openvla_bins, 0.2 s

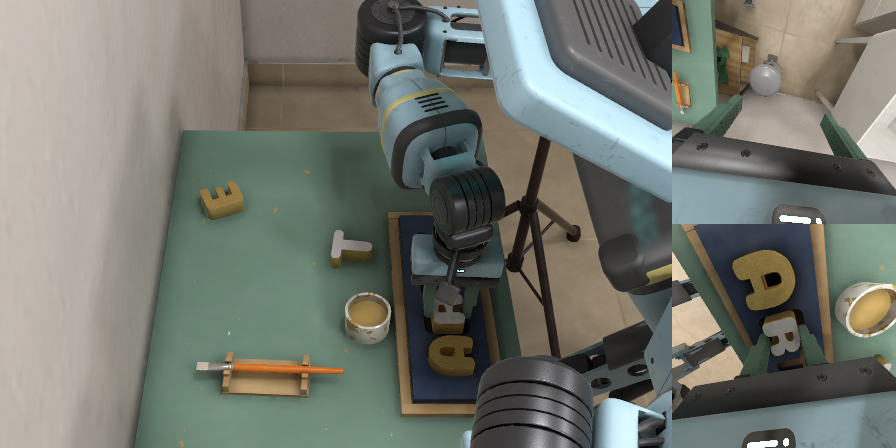R 151 112 1231, -2 67 74, -100 -4 1, 40. L 111 266 692, -2 68 73, 2 73 -68, 110. Base. Camera 1016, 2 -68 -73

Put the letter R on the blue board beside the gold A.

128 130 130 128 128 128 90 128 128 128 128 128 128 255 128 128 128
